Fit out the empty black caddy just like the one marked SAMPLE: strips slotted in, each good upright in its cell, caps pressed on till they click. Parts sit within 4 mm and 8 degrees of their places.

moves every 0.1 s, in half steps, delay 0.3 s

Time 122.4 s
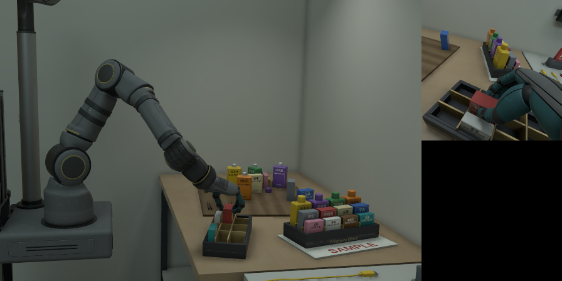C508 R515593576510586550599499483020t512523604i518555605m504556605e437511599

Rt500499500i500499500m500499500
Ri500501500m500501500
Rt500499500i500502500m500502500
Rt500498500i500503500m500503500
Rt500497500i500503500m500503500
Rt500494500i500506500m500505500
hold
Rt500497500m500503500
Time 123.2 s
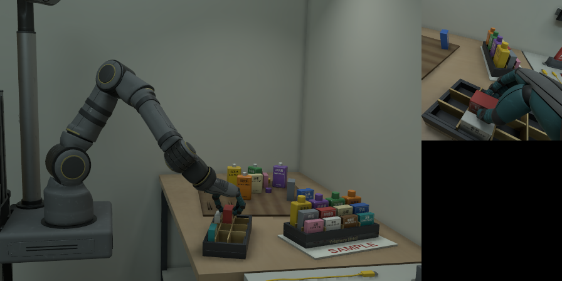C508 R515593576510586550599499483026t512520605i518558605m504559605e437511599

hold
R500490500
R500476500
R508458501498504500500
R525446503494514501500e469484509
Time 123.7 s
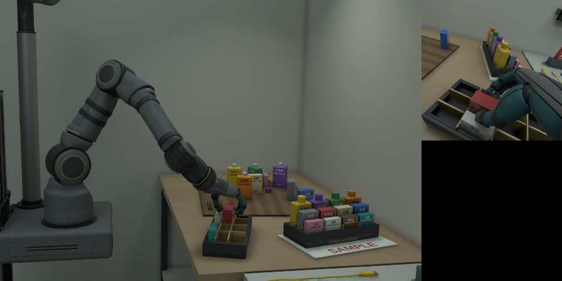C508 R515593576510586550599499483035t512515605i518563605m504563605e437511599

R543446506490526503500e473490520
R560456508486536504500e485500535
R568470510484542504500e503512546
R574478510484544504500e519526562
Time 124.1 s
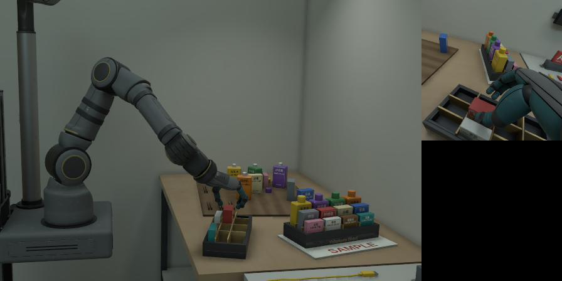C508 R517586576511587548598499479035t512515605i518563605m504563605e432509600

R574484512485544506500
R576490511487544506500
R562494509489536506500
R539498506
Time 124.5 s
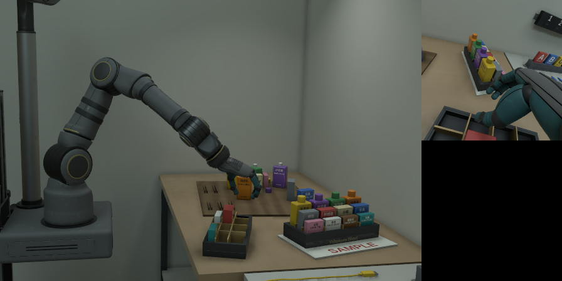C508 R528581577519591536590499457035t512515605i518563605m504563605e434512610

R514498502496510501500
hold
hold
hold
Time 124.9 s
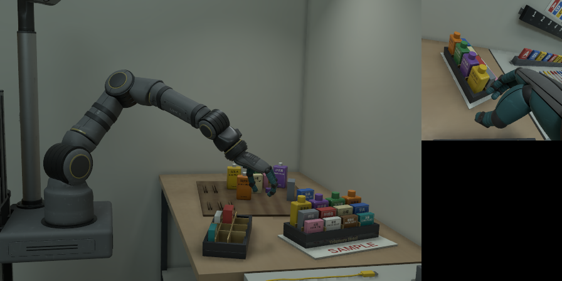C508 R538580578521594527581498441035t512515605i518563605m504563605e440519618

B501503500
B506511500
B512524500
B519537500
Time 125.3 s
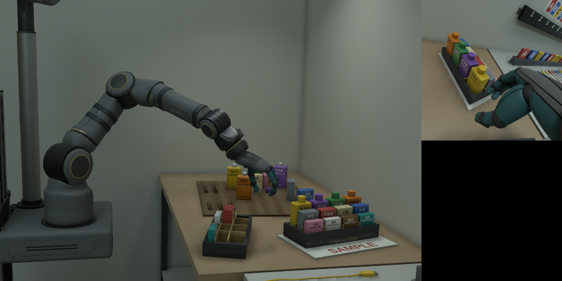C508 R538580579522594526580498440035t512515605i518563605m504563605e440520619

B524548500
B528555500
B530559500
B530560500
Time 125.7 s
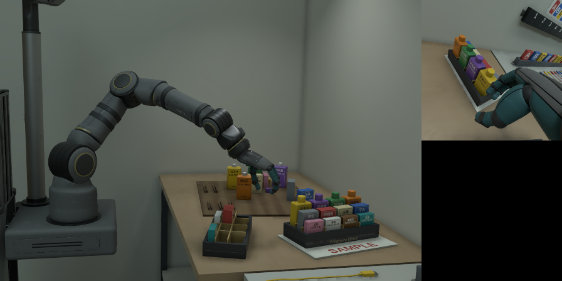C508 R541580589522594526580498440035t512515605i518563605m504563605e444520633

B529558500
B526552500
B521543500
B515531500
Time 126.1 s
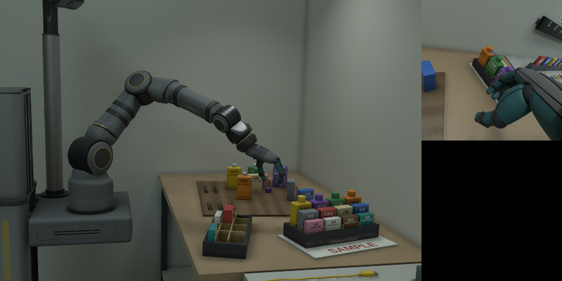C508 R547580611522594526580498440035t512515605i518563605m504563605e449520652

R499498494502500500500 B509518500
hold
hold
hold
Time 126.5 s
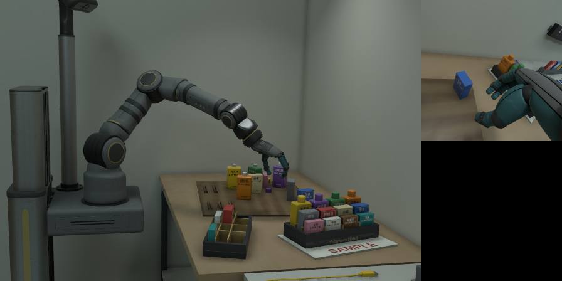C508 R553580632522594526580498440035t512515605i518563605m504563605e455520673

hold
hold
hold
hold
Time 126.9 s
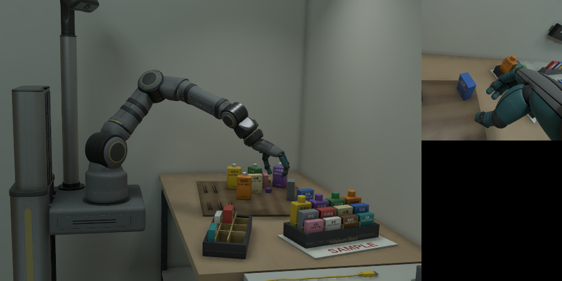C508 R553580632522594527580498440035t512515605i518563605m504563605e455520672

R527500502497516505500
R551500505493530507500
R574504510488542512500
R578510511488544512500
R578516509488546512500
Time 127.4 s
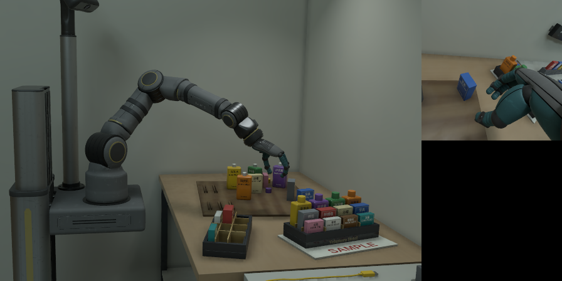C508 R554580632522594526579498439035t512515605i518563605m504563605e455521673

R576524509492546511500
R566536507494540511500
R551544505495532509500
R531536502497518505500
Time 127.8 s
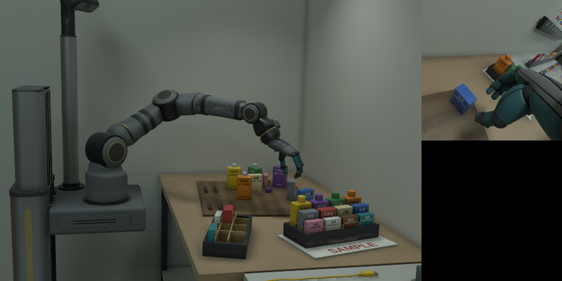C508 R568582634520597513559499419035t512515605i518563605m504563605e471542678

R514518502
hold
hold
R500498500500500500500
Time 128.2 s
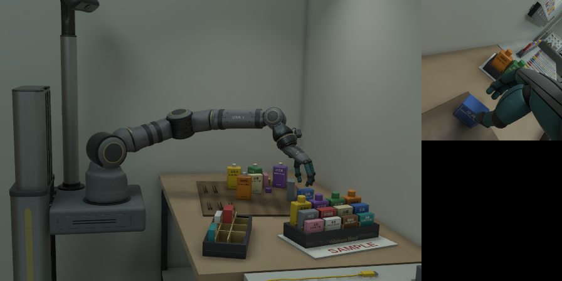C508 R576589634516599506544498410035t512515605i518563605m504563605e479552671

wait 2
R500508500500502500500
R500518502
R501524504
R500524502
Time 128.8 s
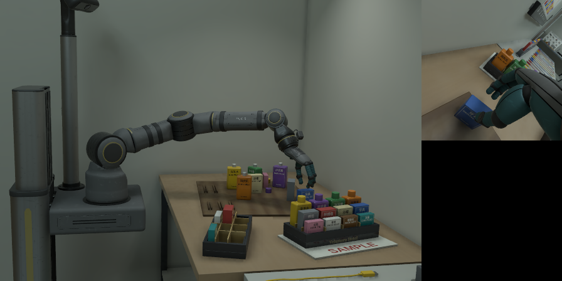C508 R576589635516598506543498410035t512515605i518563605m504563605e479552671

R500522500
R500522498
R500516498
hold
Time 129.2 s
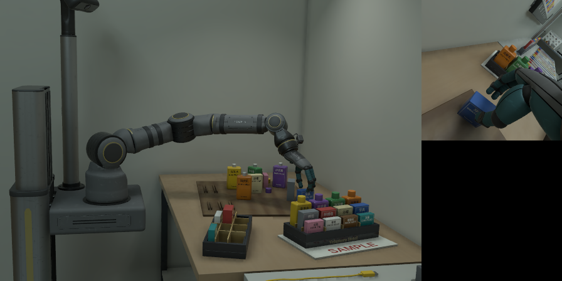C508 R576593635516599506543498410035t512515605i518563605m504563605e479554672

hold
hold
hold
hold
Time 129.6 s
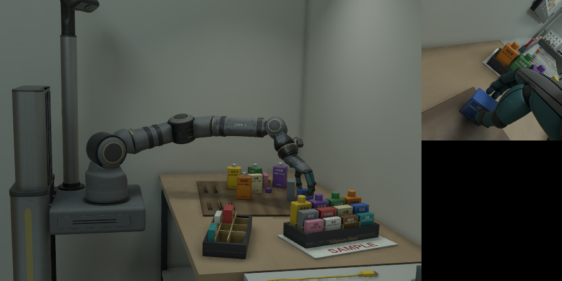C508 R576595635516599506543498410035t512515605i518563605m504563605e479554672

hold
R498498498
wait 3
Rt500504500i500497500m500498500
Rt500506500i500495500m500495500
Rt500506500i500495500
Rt500505500i500495500m500495500
Rt500505500i500495500m500495500
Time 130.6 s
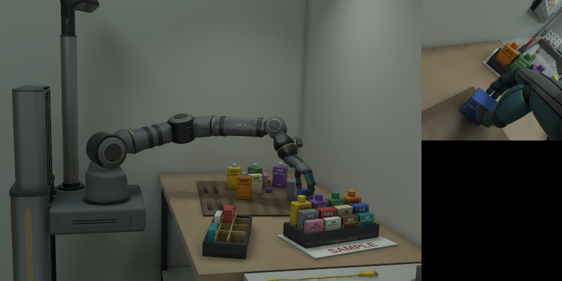C508 R576595635516598506543498410032t512517605i518562605m504562605e478554673

Rt500504500i500494500m500495500
Rt500501500i500499500m500500499
Rt501506498i500497499m500500499
R500498498t501509497i499495498m500499499
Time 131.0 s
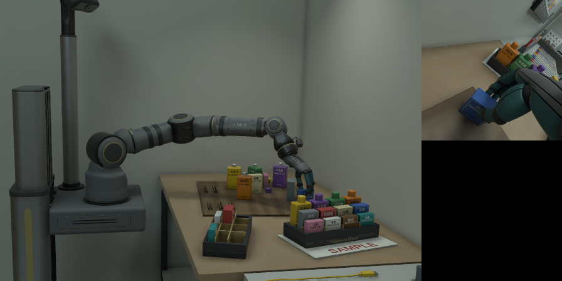C508 R576595635516598506543498410021t512522605i518556606m504556605e478554673

R500486498
R499468496i500494498m500496499
R492450487500498498500e496482501
R482436476500494498500
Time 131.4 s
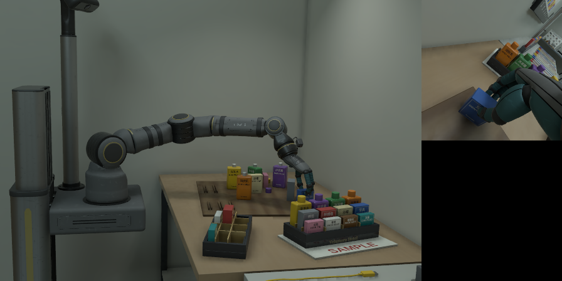C508 R576595635516599506543498410020t513523604i517556605m504556605e478554672

R467432454500486500500m500498500
R452432436500480500500
R439440416500474502500
R430448407500470500500
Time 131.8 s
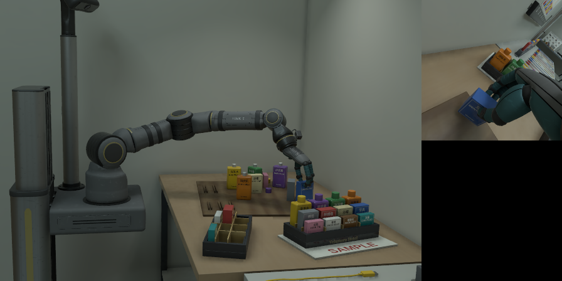C508 R575587633517598506544498410020t513523604i518555605m503555605e478551673

R425458402500468500500e463418479
R423466398500466500500e463420465
R422474396500466502500
R422478394498466502500
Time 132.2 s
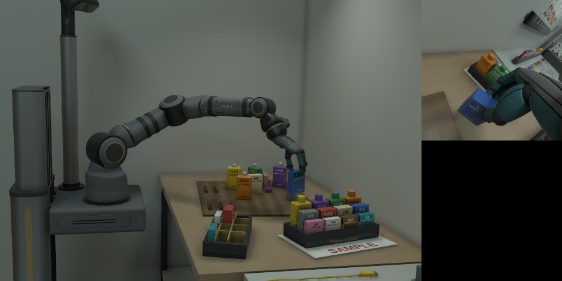C508 R563576617516598509560498420020t513523604i518555605m503556605e470535672

R422482394498466502500
R422484394498466500500
R422488394500466500500e474456417
R422492394500466500500e482468416
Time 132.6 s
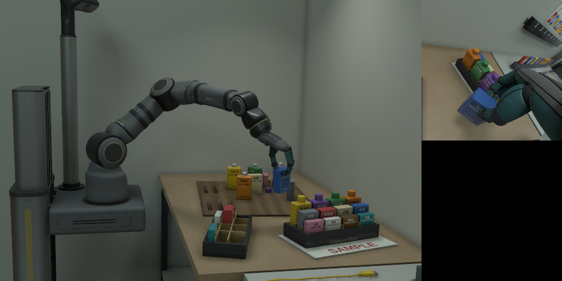C508 R549572599513598512574498433020t513523604i518555605m503556605e465523662

R420496394500466502500e490482417
R420498394500466500500e494492414
R420502394500466500500e501506411
R422506396500466500500
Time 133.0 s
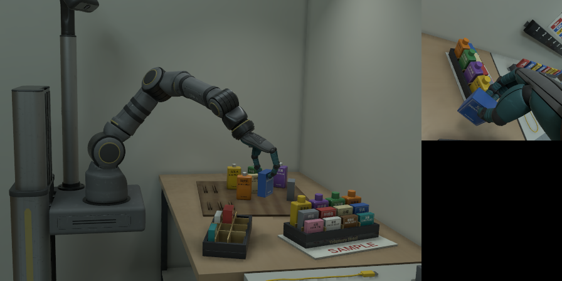C508 R536570581510598514586498449020t513523604i518555605m503556605e461516648

R424514396500466500500
R425520398500466500500
R430532407500470500500
R440542422500474500500
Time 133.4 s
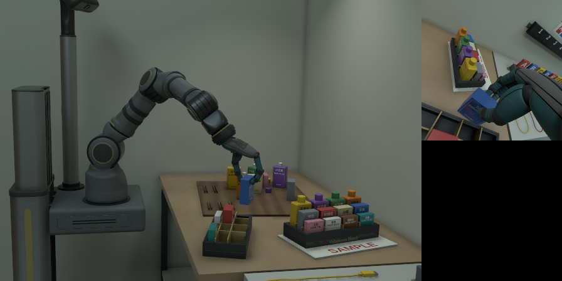C508 R522571563507598516595498468020t513523604i518555605m503556605e461518632

R462552449500484500500
R480556475
R495542493498498500500i499495499m500497499
hold
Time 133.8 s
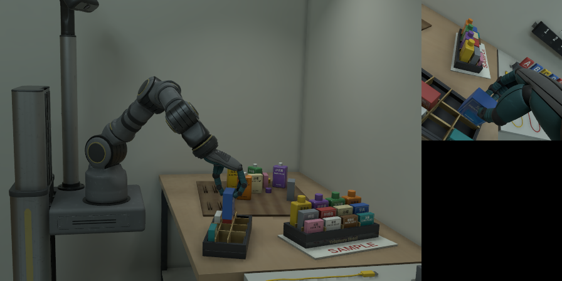C508 R512578549504598517599498484020t513523604i518555605m503556605e462525617

hold
hold
hold
R500500502
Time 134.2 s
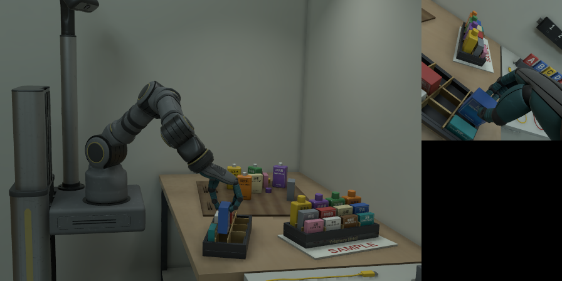C508 R511583548504599517599498485020t513523604i518555605m503556605e462526616

hold
R498502500498498498500
R494506501495496497500
R494510501
R496512501
R500514502
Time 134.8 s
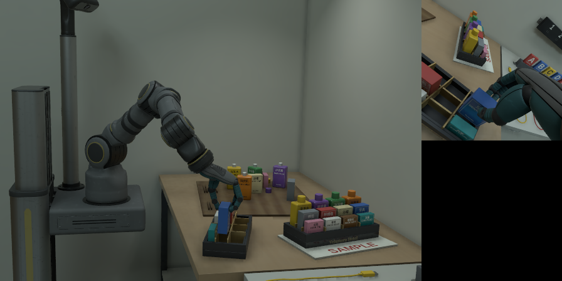C508 R511583548505599516599498485020t513523604i518555605m503556605e462526616

R500518502
R503522504e508508501
R502520502e510508501
R502514502
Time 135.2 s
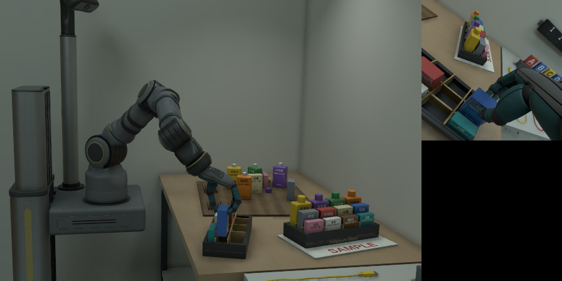C508 R510585548506599515599496486020t513523604i518555605m503556605e462526616

R500506500500500498500
hold
hold
hold
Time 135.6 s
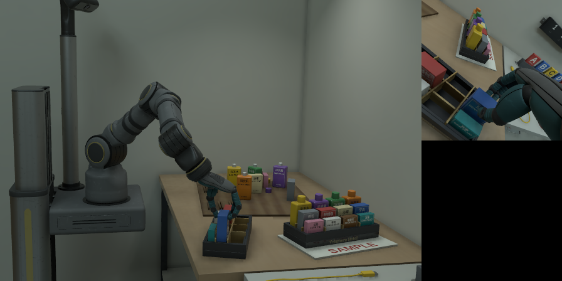C508 R510589548506599515599496487020t513523604i517555605m503556605e464527616

hold
Rt500508499
hold
R502500502
hold
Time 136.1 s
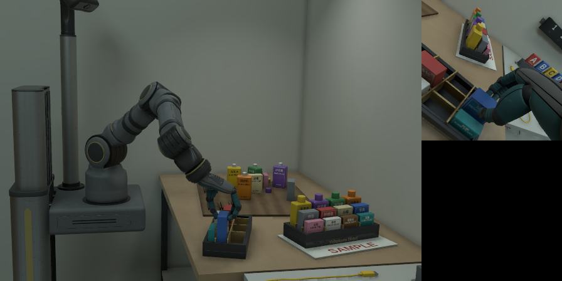C508 R510589548506599515599496487020t513523604i517555605m503556605e463527616

hold
R500506502
R498514500
R500522500
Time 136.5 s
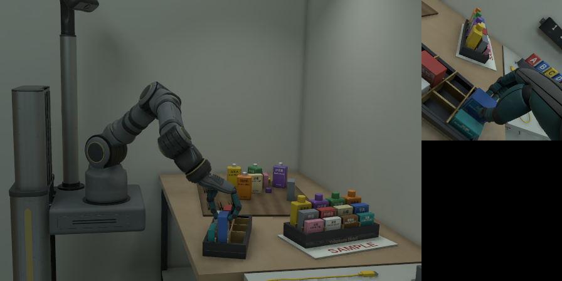C508 R510589548506599515599496486020t512523605i517555605m503556605e463527616

R500522500
R500516500
hold
R500502500
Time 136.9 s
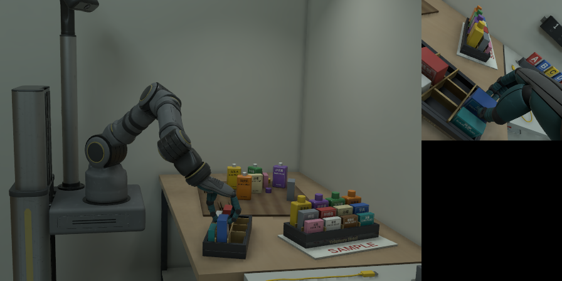C508 R510592548506599515599496487020t512523605i517555605m503556605e464527616

hold
hold
Rt500504499i500497499m500498499
Rt500499500i500499500m500499500
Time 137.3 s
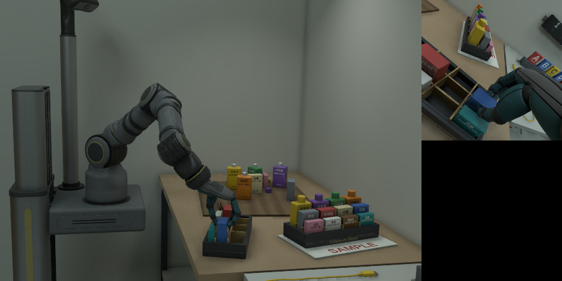C508 R510593548506599515599496487020t512523605i517555605m503556605e464528616

Ri500501500m500501500
Rt500499500i500502500m500502500
Rt500498500i500503500m500503500
Rt500497500i500503500m500503500
Rt500492500i500508500m500508500
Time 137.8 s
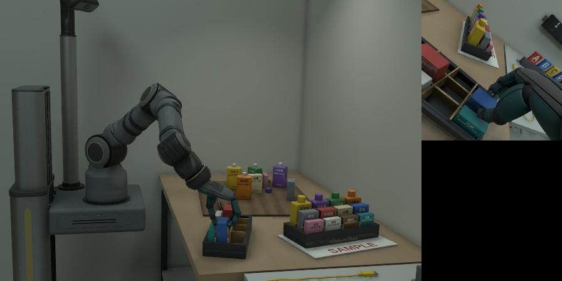C508 R510593548506599515599496487022t512521605i518556605m503556605e464528616

Rt500492500i500508500m500508500
hold
hold
hold
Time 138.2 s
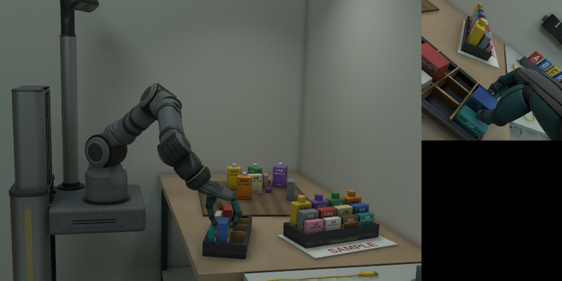C508 R510593548506599515599496486030t512518605i518561605m503561605e464528616

hold
R500490502
R500476502
R504462512500498500500
R512452529498492500500
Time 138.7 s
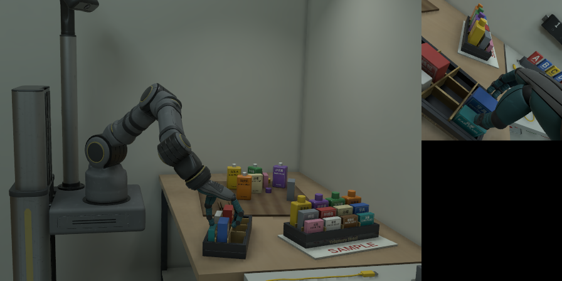C508 R510593548506599515599496486042t512512605i518566605m503567605e464528616

R522452557496486501500
R532458584494480501500
R539466605492476501500e488460572
R543474619492472501500
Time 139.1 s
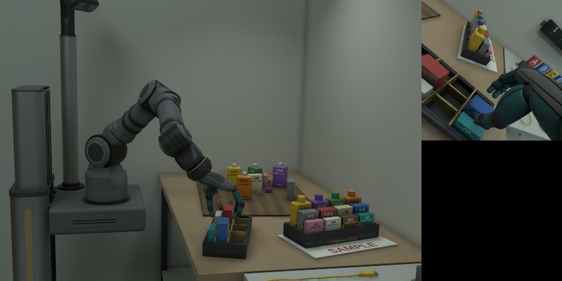C508 R512586552506599514599496490042t512512605i518566605m503567605e463524619

R546478625490470501500
R545482629492470501500
R547484629492470499500
R547488629492470499500
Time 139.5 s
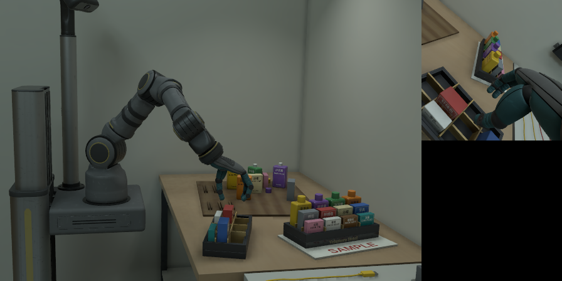C508 R518581571504599509600496505042t512512605i518566605m503567605e460517632

R547490627490470499500
R547490627490470499500e474482544
R547492627492470497500e479488539
R547494627492470497500
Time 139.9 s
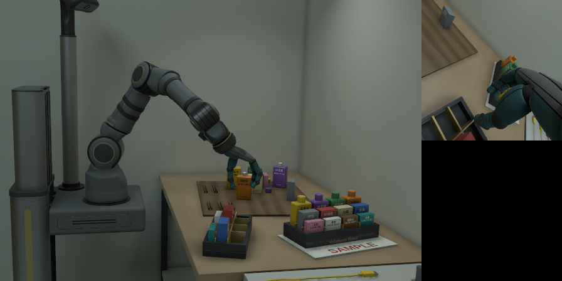C508 R526579593503600504597497523042t512512605i518566605m503567605e453511641

R545496627492470497500
R545496627492468497500
R545496627493468497500
R547498629493470495500
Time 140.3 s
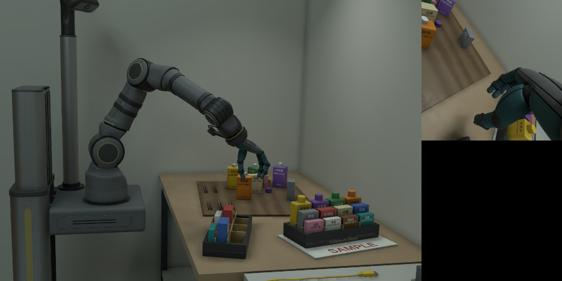C508 R533578612503600499592497538042t512512605i518566605m503567605e451510646

R547500629493470495500
R545500627493470495500e515512536
R545500627493470495500e520516540
R545502627493470493500e524520541
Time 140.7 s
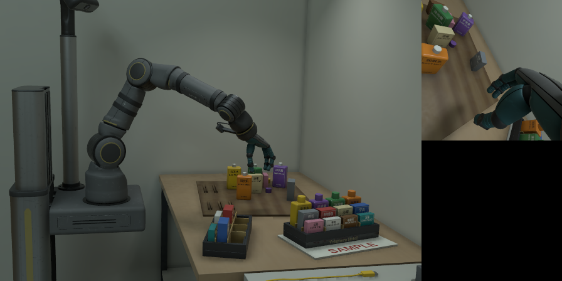C508 R541577634506600495584497554042t512512605i518566605m503567605e450510651

R547504627493470493500
R546504625493470493500
R544506625495470493500
R544508625495470493500
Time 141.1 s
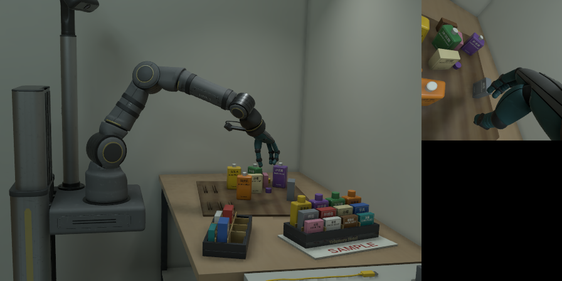C508 R548577656510599492573498569042t512512605i518566605m503567605e453512657

R544510625495470491500
R544512625495470491500
R541516619495472491500
R538518612497474492500
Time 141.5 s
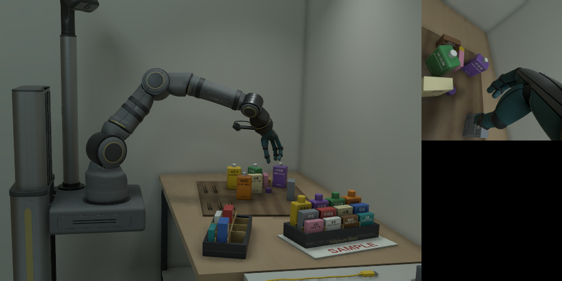C508 R557579680516598490557498582042t512512605i518566605m503567605e460520665

R534522594497478494500
R529528575499482494500
R519526550499488496500
R510516525
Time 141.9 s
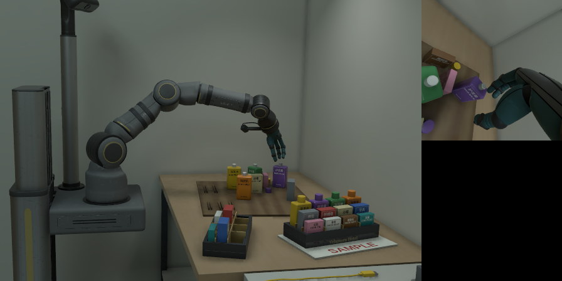C508 R563581698521597490545499589042t512512605i518566605m503567605e466527669

hold
R500500500
hold
hold
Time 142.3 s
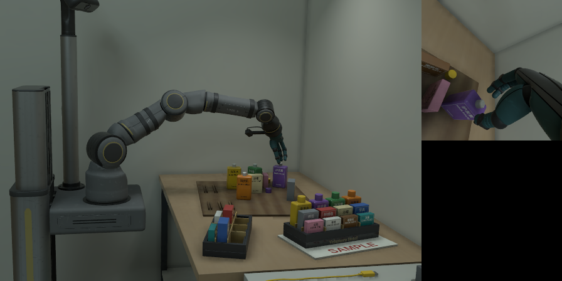C508 R567585706524597491539499592042t512512605i518566605m503567605e471535671

hold
hold
R499498496
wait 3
R502508498
R502518498e499508508
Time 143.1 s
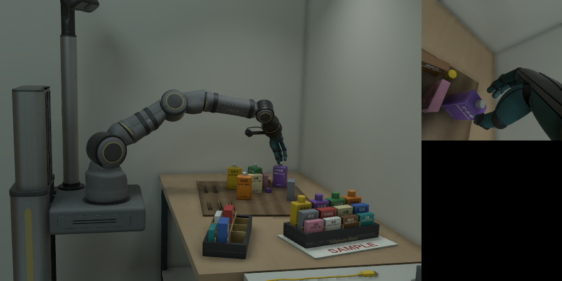C508 R567585706524597491539499592042t512512605i518566605m503567605e471535671

R502524498
R500524500
R500522500
R500522500
R500514498
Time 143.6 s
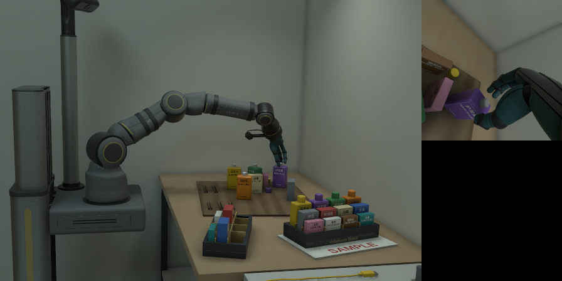C508 R567588706524597491539499592042t512512605i518566605m503567605e471536672

hold
R500500498
hold
hold
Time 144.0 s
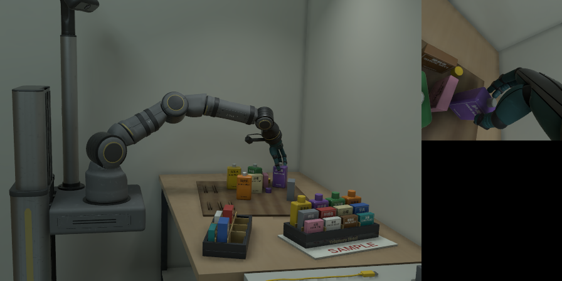C508 R567591706524597491539499592042t512512605i518566605m503567605e471537672

Rt501506500i500495500m500495500
hold
Rt500506500i500495500m500495500
Rt500505500i500495500m500495500
Rt500505500i500495500m500495500
Rt500500499i500494500m500498500
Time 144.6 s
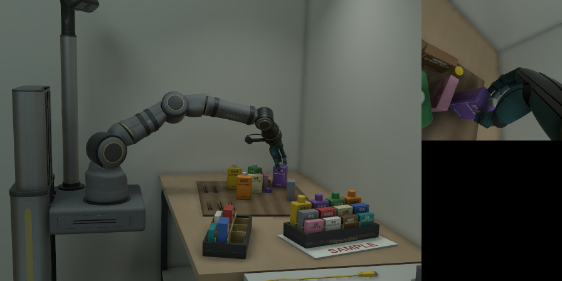C508 R567591706524597491539499592033t513517605i518562605m503562605e471537672

Rt500505498i500497499
Rt501510498i500496499m500498499
Rt501515497i500494498m500497499
hold
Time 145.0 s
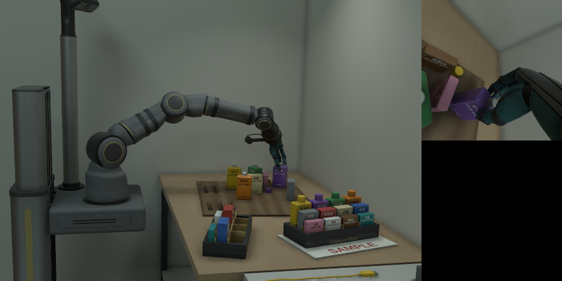C508 R567591706524597491539499592028t513518605i518559606m503559606e471537672

R500490498i500492498m500495498
R500474498
R500450498
R500428498
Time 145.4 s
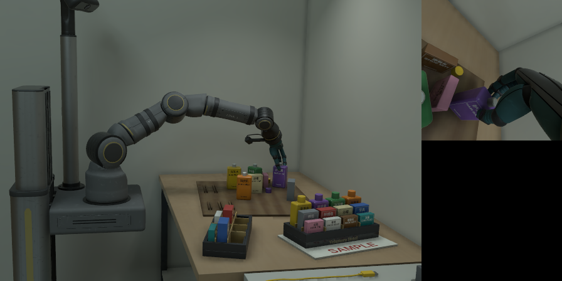C508 R567591706524597491539499592027t513520604i518559605m503559605e471537672

R496414486500504498500
R489408463500510498500
R478418430500520500500
R467438400500528500500
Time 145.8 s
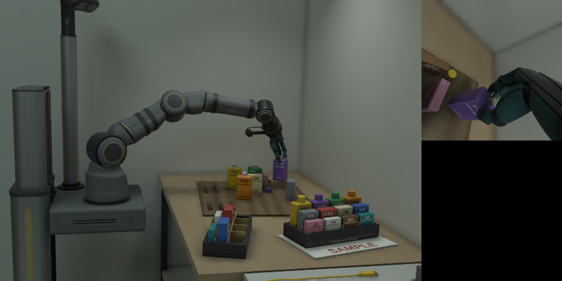C508 R567583706524597491539499592026t513520604i518559605m503559605e471536671

R461458380500534502500
R457472371500536500500e432432479
R457480369500538500500
R457486369500538500500
